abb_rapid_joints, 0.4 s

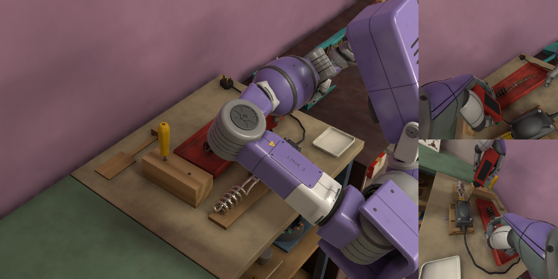R joints 89 71 -43 109 98 -74 -19, 488 -262 983, 0 0 -100, 61 80 0, 0, tips 33 78 94, 29 110 121, 6 40 64, -10 37 59. L joints 144 16 -90 109 74 -94 97, 486 -42 1070, 4 0 -100, -100 -9 -4, 33, tips 7 -23 123, 33 -67 124, 6 -75 126, -13 -66 121. Torso joints 372. Base. Camera -154 909 1926, 51 -57 -64, -74 -68 2
T_ROB_R: MoveAbsJ [89.0,70.6,-43.3,108.8,97.6,-73.7,-19.1], vmax, fine, tool0;
T_ROB_R: g_MoveTo 0.0;
T_ROB_R: Set_thumb [32.7,78.3,94.2];
T_ROB_R: Set_index [28.8,110.0,121.5];
T_ROB_R: Set_middle [5.6,40.5,64.0];
T_ROB_R: Set_ring [-10.1,37.2,58.6];
T_ROB_L: MoveAbsJ [144.0,16.4,-90.2,109.4,74.3,-93.7,96.9], vmax, fine, tool0;
T_ROB_L: g_MoveTo 33.4;
T_ROB_L: Set_thumb [7.2,-22.6,123.3];
T_ROB_L: Set_index [33.1,-67.1,124.4];
T_ROB_L: Set_middle [5.7,-74.9,125.5];
T_ROB_L: Set_ring [-12.5,-65.9,121.2];
Set_torso [371.9];
Set_base [0.0,0.0,0.0];

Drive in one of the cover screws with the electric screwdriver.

T_ROB_R: MoveAbsJ [88.9,70.5,-43.3,108.8,97.6,-73.7,-19.1], vmax, fine, tool0;
T_ROB_R: Set_thumb [32.7,78.2,94.1];
T_ROB_R: Set_index [28.4,110.2,121.6];
T_ROB_R: Set_middle [5.6,39.8,64.3];
T_ROB_R: Set_ring [-10.1,37.2,58.5];
T_ROB_L: MoveAbsJ [144.1,20.1,-86.8,113.6,75.4,-90.1,88.1], vmax, fine, tool0;
T_ROB_L: g_MoveTo 19.5;
T_ROB_L: Set_thumb [23.2,-78.2,91.2];
T_ROB_L: Set_index [20.3,-39.2,112.3];
T_ROB_L: Set_middle [4.7,-51.9,116.5];
T_ROB_L: Set_ring [-11.5,-65.6,121.0];
Set_base [0.1,0.0,0.0];
